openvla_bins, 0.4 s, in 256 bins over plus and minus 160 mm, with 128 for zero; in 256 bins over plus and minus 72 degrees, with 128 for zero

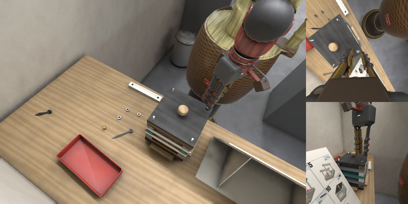R 195 -10 578, -10 54 84, 87 -37 34, 27. Base. Camera 695, 8 -55 -83

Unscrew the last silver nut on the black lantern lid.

129 137 140 128 128 129 52 128 128 128
